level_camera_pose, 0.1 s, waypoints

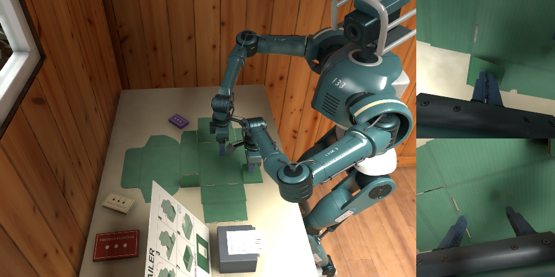R 36 981 1001, 0 100 1, 4 1 -100, 76. L 142 981 873, 0 100 0, -5 0 100, 4. Base. Camera 1023, -1 69 73, 100 2 0
R509745500500600501504501400076 L535745468500600500495500600004 B500500500

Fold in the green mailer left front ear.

R514745510500600502504502400041 L530740466500600500496500600040 B499500500
